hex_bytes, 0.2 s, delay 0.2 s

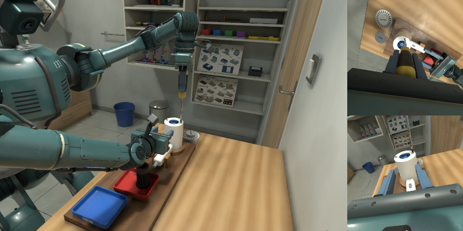R -24 352 613, 36 17 92, 93 1 -36, 46. L 39 218 698, 0 100 -1, -13 -1 -99, 29. Base. Camera 508, 1 43 90, 100 -3 0

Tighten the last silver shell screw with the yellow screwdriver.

8008008008008008009438038017C180B7F3A30D52800800800
